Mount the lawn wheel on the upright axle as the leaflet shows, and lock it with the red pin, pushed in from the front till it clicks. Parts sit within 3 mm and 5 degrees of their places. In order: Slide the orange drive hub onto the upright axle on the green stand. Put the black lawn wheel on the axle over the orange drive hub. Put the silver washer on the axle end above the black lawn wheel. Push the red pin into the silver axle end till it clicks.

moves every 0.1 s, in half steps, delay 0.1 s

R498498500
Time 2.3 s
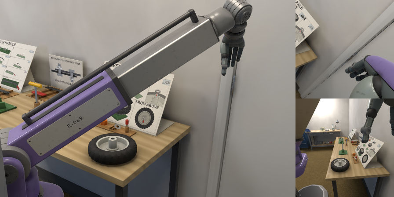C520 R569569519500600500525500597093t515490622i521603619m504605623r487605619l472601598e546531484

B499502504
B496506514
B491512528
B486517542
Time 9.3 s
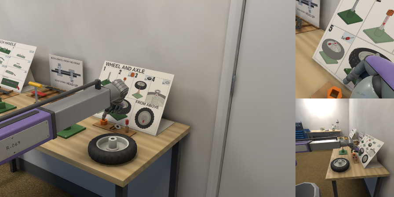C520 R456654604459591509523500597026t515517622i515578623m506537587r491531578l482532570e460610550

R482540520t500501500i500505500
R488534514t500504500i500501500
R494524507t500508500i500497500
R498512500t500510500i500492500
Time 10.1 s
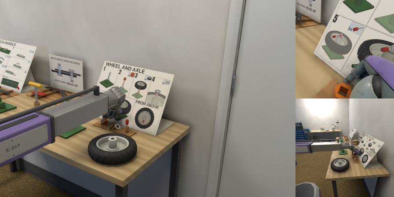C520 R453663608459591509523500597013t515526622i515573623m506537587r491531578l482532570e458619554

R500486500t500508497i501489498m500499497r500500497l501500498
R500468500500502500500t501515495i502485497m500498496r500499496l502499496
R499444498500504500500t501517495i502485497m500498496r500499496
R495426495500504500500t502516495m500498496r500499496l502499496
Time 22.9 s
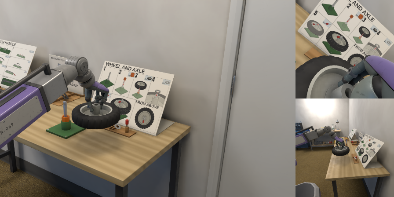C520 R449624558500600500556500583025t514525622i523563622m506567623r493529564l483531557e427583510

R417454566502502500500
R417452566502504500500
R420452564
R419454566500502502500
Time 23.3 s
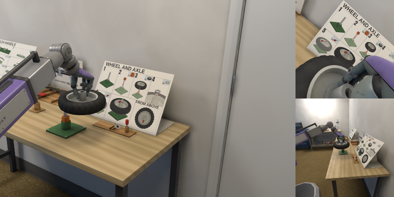C520 R433616572501600500558499582025t514525622i523563622m506567623r493529564l483531557e413575523

R419456566500502502500
R420458564500502500500
R430478555502502500500
R451512537502502500500
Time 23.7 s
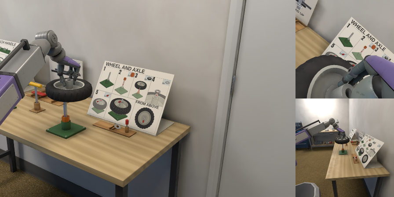C520 R416608586500600500559500581025t514525622i523563622m506567623r493529564l483531557e399568536

R474536520
R490538506500502500500
R498526500t504526490
hold
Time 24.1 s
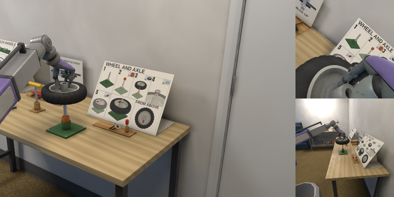C520 R411615590500600500560500580025t514525622i523563622m506567623r493529564l483531557e393572542

hold
hold
hold
hold
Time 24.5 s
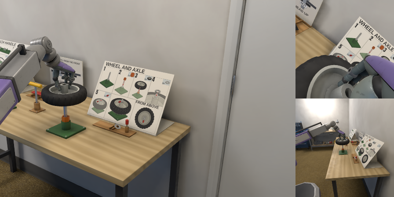C520 R411616590500600500560500580025t515525622i523563622m506567623r493529564l483531557e393574542

R501494496
hold
hold
R499492498
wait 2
R500498500499502498500
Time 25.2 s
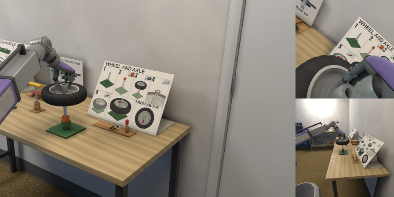C520 R411616590500600500560500580025t515525622i523563622m506567623r493529564l483531557e393574541

R500504500497506495500
R498516500
R498526500
R500534498
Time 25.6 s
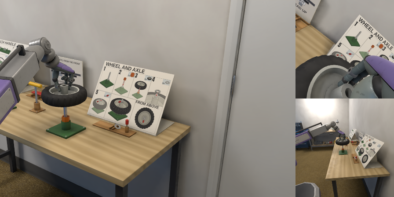C520 R411618590502600499562500578025t516525622i524563622m506567623r493529564l483531557e392575543

R500536498t502525490
R500544498
R499550498
R500546498
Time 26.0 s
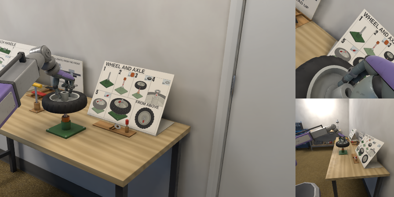C520 R411627590502600499562500578025t515526622i524563622m506567623r493529564l483531557e392583542

R500536498
R500528498
R500520498
R500508498
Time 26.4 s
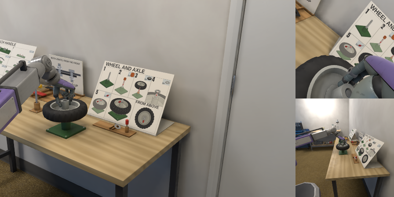C520 R411636590502600499562500578025t515526621i524563622m506567623r493529564l483531557e392591542

hold
hold
R499498498498484500500
R499498498498468500500
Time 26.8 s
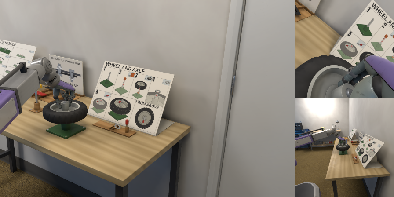C520 R411638590502600499562500579025t515526621i524563622m506567623r493529564l483531557e391592542

R500498498500460500500
R500498498502462500500
R500498498500476500500
R500498498500490500500t499525490
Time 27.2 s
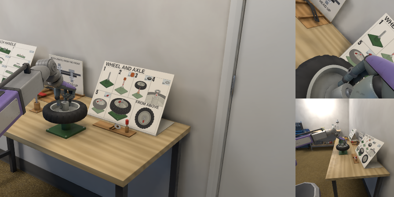C520 R411638590503600499540500592025t517525621i523564622m506567623r493529564l483531557e396592539

hold
hold
R498500500500486500500
R499500498500470500500
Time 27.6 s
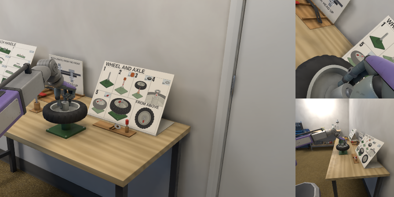C520 R411638590503600499537500593025t516525621i523564622m506567623r493529564l483531557e397592539

R500498498500464500500
R500498498500466502500
R500498500500476502500t498525491
hold
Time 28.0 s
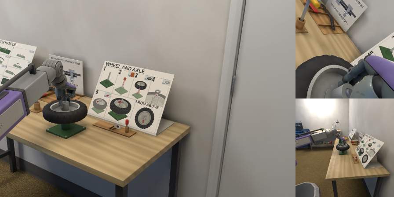C520 R411638590503600500515500599025t516525621i523563622m506567623r493529564l483531557e402592538

hold
hold
hold
R500498498500486500500
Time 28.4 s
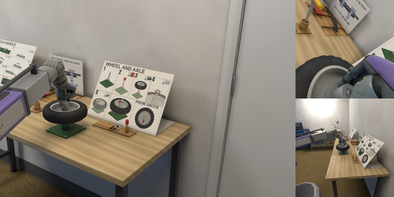C520 R410638590503600500512500599025t514525621i523563622m506567623r493529564l483531557e403592538

R500498498500472500500t502526490i499491497
R500498498500464500500
R500496498500466500500
R502496500502478500500
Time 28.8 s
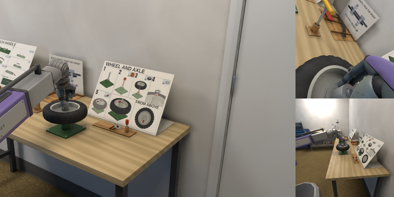C520 R410638589503600500493500600025t514525621i524562622m506567623r493529564l483531557e407592538

hold
R500494500500498500500
R500494500
hold
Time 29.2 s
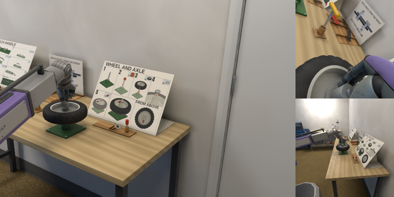C520 R410638589503600500486500599025t514525621i524562622m506567623r493529564l483531557e409592538

R500498500500504500500
R500504500500508500500
R500510500500512500500
R502510500502512500500
